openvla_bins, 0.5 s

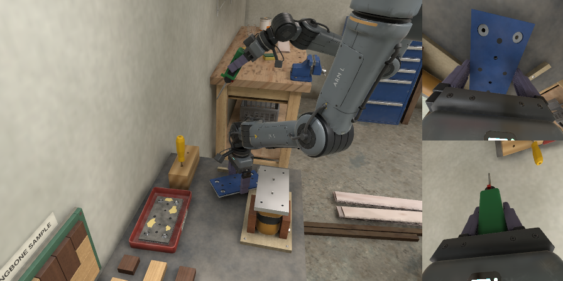R 82 -269 1054, -72 44 53, -27 52 -81, 46. L 98 149 1079, -3 86 52, -35 -49 80, 92. Base. Camera 1564, 0 -84 -55

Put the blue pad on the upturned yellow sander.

128 128 128 128 128 128 99 121 86 113 129 112 118 224 128 128 128
